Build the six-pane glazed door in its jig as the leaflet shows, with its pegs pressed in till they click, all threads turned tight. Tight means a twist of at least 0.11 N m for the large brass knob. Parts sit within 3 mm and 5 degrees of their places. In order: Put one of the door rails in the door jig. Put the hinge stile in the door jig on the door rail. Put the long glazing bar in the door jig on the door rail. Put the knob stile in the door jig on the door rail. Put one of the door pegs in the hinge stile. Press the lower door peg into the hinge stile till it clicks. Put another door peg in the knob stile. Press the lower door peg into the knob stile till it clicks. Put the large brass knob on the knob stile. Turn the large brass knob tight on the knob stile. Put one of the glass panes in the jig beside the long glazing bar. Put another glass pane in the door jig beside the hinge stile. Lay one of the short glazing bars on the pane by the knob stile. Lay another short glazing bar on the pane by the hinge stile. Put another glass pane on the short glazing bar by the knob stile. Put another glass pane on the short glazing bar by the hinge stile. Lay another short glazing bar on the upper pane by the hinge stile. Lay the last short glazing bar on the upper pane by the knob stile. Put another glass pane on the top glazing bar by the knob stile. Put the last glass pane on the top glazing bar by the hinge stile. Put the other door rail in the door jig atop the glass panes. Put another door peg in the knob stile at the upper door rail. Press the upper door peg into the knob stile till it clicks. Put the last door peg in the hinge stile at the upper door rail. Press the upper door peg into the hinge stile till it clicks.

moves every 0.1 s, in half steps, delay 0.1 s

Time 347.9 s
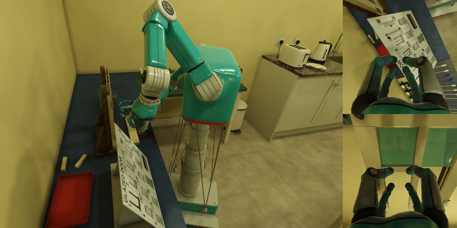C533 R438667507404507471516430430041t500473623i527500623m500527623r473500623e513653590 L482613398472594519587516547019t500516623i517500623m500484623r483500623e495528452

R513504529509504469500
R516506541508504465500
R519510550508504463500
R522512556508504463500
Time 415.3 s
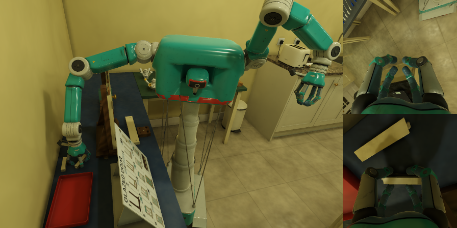C533 R399703432500600499583501556042t500472623i527500623m500528623r472500623e401597482 L650598434482594471450516585019t500516623i517500623m500484623r483500623e595513446

R500496502t500504500i497500500m500496500r504500500
Rt500505500i496500500m500495500
Rr504500500
Rt500505500i496500500m500495500r505500500
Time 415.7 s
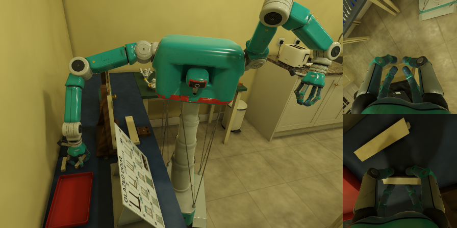C533 R399703432500600499583501556034t500476623i524500623m500524623r475500623e401597482 L650598434482594471450516585019t500516623i517500623m500484623r483500623e595513446

Rt500505500i496500500m500495500r505500500
Rt500505500i496500500m500495500
Rt500505500i496500500m500495500r505500500
Rt500499500i496500500m500499500r499500500
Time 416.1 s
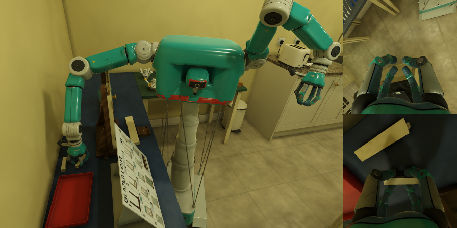C533 R399703432500600499583501556026t500480623i521500623m500520624r479500623e401597482 L650598434482594471450516585019t500516623i517500623m500484623r483500623e595513446

Rt500504498i495500498m500493497r506500497
Rt500511494i486500493m500484492r515500492
Rt500517491i478500488m500477487r524500487
Rt500517491i478500487m500476486
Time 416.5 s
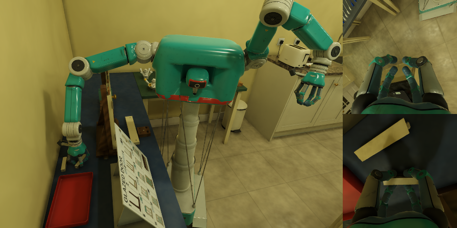C533 R399703432500600499583501556023t500482622i519500622m500518623r481500622e401597482 L650598434482594471450516585019t500516623i517500623m500484623r483500623e595513446

R500496500t500515492i479500488m500477487
R500486500
R500472500
R500460502
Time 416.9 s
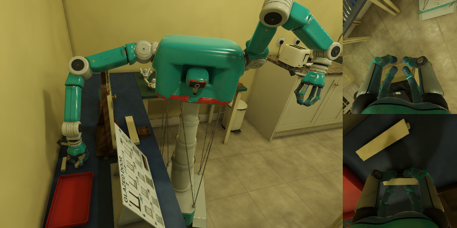C533 R399701432500600499583501556021t500483622i519500622m500518623r481500622e401596482 L650598434482594471450516585019t500516623i517500623m500484623r483500623e595513446

R500454502e491464509
R500460500e492470507
R500468500e494478506
R500482500e498488502
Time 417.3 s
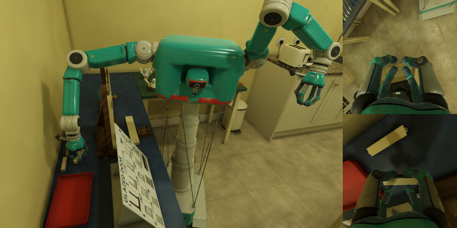C533 R399692432499600499583501556021t500483622i519500622m500518623r481500622e399588484 L650598434482594471449516585019t500516623i517500623m500484623r483500623e595514446

hold
R500498502
hold
R500496502498502500500
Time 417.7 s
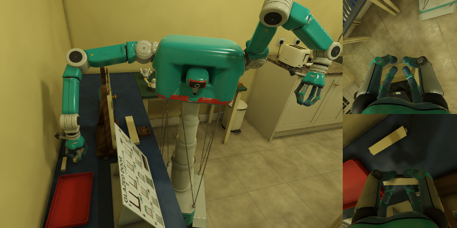C533 R399691432500600499583501556021t500483622i519500622m500518623r481500622e399588484 L650598434482594471450516585019t500516623i517500623m500484623r483500623e595514446

R500486502496504500500
R502470500492508501500
R504448498486516503500
R508428493482522503500
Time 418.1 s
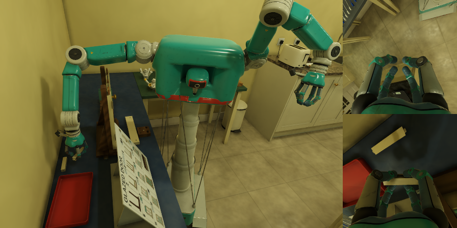C533 R400686432498600493586505550021t500483622i519500622m500518623r481500622e398583488 L650598434482594471450516585019t500516623i517500623m500484623r483500623e595514446

R511410489478524503500
R515398483478524501500
R517396479478524501500
R516396477478524501500
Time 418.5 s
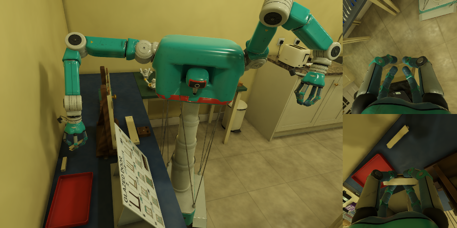C533 R402665428493597478594514532021t500483622i519500622m500518623r481500622e396569496 L650598434482594471450516585019t500516623i517500623m500484623r483500623e595514446

R516394473478522499500
R516396471480522497500
R518398471480522497500
R516398469480522499500
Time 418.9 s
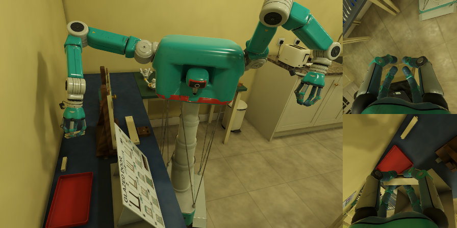C533 R405646422490593466597517516021t500483622i519500622m500518623r481500622e397561501 L650598434482594471450516585019t500516623i517500623m500484623r483500623e595514446

R516398469480520499500
R516398467480520497500
R516398469480520495500
R516396469478520496500
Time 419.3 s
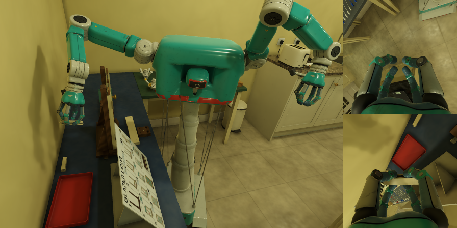C533 R409621415484587453599516496021t500483622i519500622m500518623r481500622e399554506 L650598434482594471450516585019t500516623i517500623m500484623r483500623e595514446

R516396471478520496500
R516398473478520496500
R516396473476522496500
R516398475476522496500
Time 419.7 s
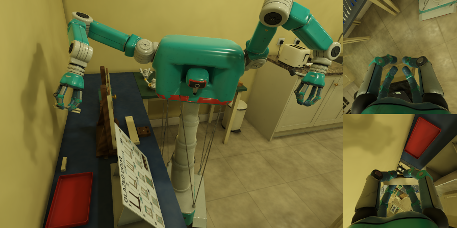C533 R413599408478578441597510478021t500483622i519500622m500518623r481500622e400551507 L650598434482594471450516585019t500516623i517500623m500484623r483500623e595514446

R515406479476518496500
R513418483480514495500
R511438489488508497500
R508456493
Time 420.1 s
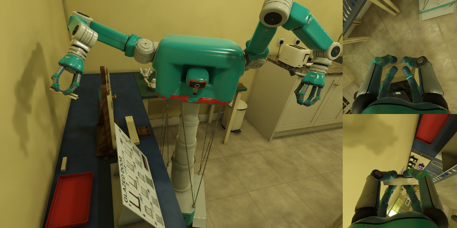C533 R416582404474570433594503467021t500483622i519500622m500518623r481500622e400551505 L650598434482594471450516585019t500516623i517500623m500484623r483500623e595514446

R504478498
hold
R500496502t500514493i478500487m500477486r521500489
hold
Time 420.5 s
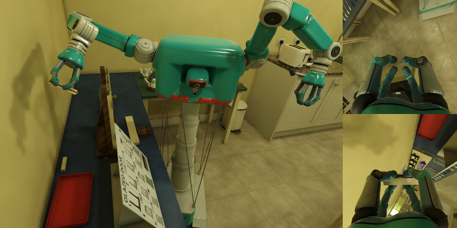C533 R416579404474570433594503467021t500483622i519500622m500518622r481500622e400551504 L650598434482594471450516585019t500516623i517500623m500484623r483500623e595514446

hold
R498498500 B499501495
B496501486
B493500476
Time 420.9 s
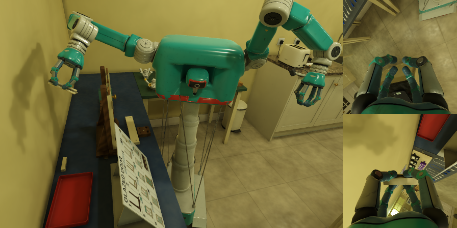C533 R415579405473570434594503466021t500483622i518500622m500518622r481500622e400551505 L649598433482594472451516585019t500516623i517500623m500484623r483500623e595513446

R499496510 L499496508 B491500469
L498496504 B488499460
B486498451
B484497442
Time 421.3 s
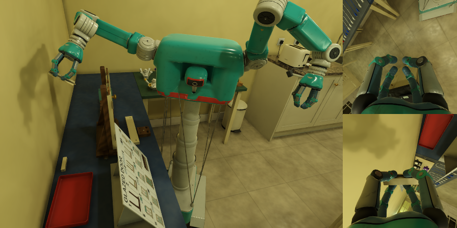C533 R405579428465570437589503455021t500483622i518500622m500518622r481500622e403551530 L641598426478594474461516591019t500516623i517500623m500484623r483500623e588514445

R501496504500502500500 B482496432
R501496506 L500498502 B481495424
B480493415
R498498501 L497498499 B479493406
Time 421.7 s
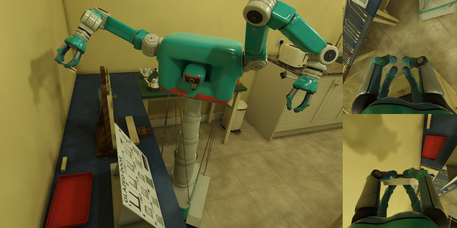C533 R397579457456570443581503441021t500483622i518500622m500518622r481500622e409551553 L630598420475594477475516595019t500516623i517500623m500484623r483500623e582514446

R498498501 B478492397
B478491390
B479489392
R499500498 B479488393
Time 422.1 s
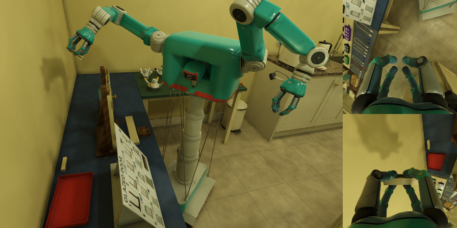C533 R392579503444570455565503424021t500483622i518500622m500518622r481500622e429550598 L609598412470594484498516599019t500516623i517500623m500484623r483500623e568514449

B480487393
B482486397
B483483406
B484482412
